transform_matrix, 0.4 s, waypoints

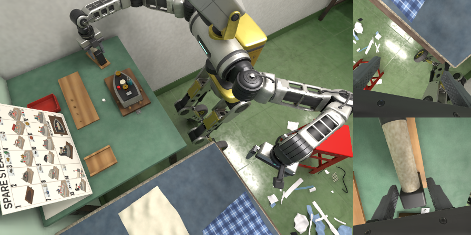R 529 -356 71, 0 0 -100, -93 -37 0, 52. L 90 479 146, 0 0 -100, 57 -82 0, 110. Base. Camera 428 502 863, -15 -40 -90, -92 39 -1
right matrix: 0.372 -0.928 0.000 0.529 -0.928 -0.372 0.000 -0.356 0.000 0.000 -1.000 0.071; gripper: 0.052
left matrix: 0.819 0.573 -0.002 0.090 0.573 -0.819 -0.002 0.479 -0.002 0.001 -1.000 0.146; gripper: 0.110
base: 0.000 0.000 0.000

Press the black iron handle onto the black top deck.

right matrix: 0.372 -0.928 0.000 0.529 -0.928 -0.372 0.001 -0.356 0.000 0.000 -1.000 0.071; gripper: 0.027
